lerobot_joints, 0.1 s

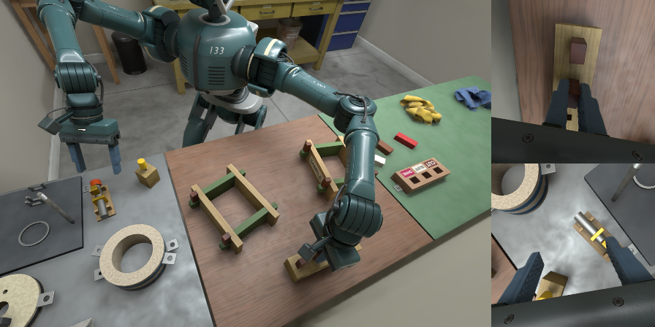R joints 122 14 -119 81 -69 57 36, 571 -16 153, 37 18 -91, 42 -91 -1, 76. L joints 105 66 -106 61 -84 91 -54, 489 551 73, 0 0 -100, -76 -66 -1, 12. Torso joints 264. Base. Camera 747 428 634, -59 -21 -78, -43 90 8
{"right_j1.pos": 122.4, "right_j2.pos": 14.2, "right_j3.pos": -118.6, "right_j4.pos": 81.4, "right_j5.pos": -69.0, "right_j6.pos": 57.2, "right_j7.pos": 36.1, "right_grip.pos": 69, "left_j1.pos": 105.2, "left_j2.pos": 65.8, "left_j3.pos": -105.6, "left_j4.pos": 61.4, "left_j5.pos": -84.0, "left_j6.pos": 91.2, "left_j7.pos": -54.2, "left_grip.pos": 11, "t1.pos": 263.6, "forward.pos": 0.0, "left.pos": 0.0, "turn_left.pos": 0.0}

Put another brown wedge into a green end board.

{"right_j1.pos": 122.4, "right_j2.pos": 14.3, "right_j3.pos": -118.6, "right_j4.pos": 81.5, "right_j5.pos": -69.0, "right_j6.pos": 57.2, "right_j7.pos": 36.1, "right_grip.pos": 69, "left_j1.pos": 105.5, "left_j2.pos": 65.7, "left_j3.pos": -105.5, "left_j4.pos": 61.3, "left_j5.pos": -84.1, "left_j6.pos": 91.6, "left_j7.pos": -54.2, "left_grip.pos": 0, "t1.pos": 263.6, "forward.pos": 0.1, "left.pos": 0.1, "turn_left.pos": 0.0}
